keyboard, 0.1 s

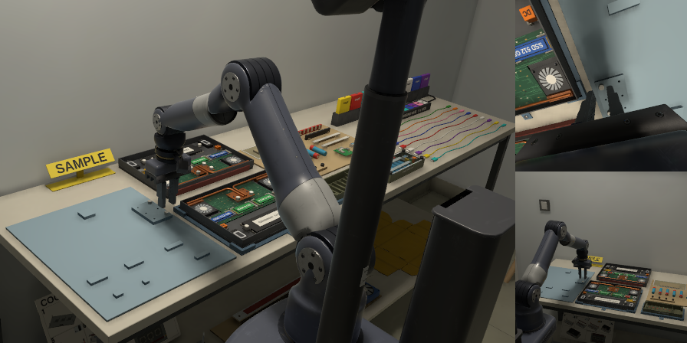R -154 754 1322, 0 100 0, -69 0 -72, 24. Base. Camera 809, 5 44 90, 99 -10 0

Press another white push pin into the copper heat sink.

-
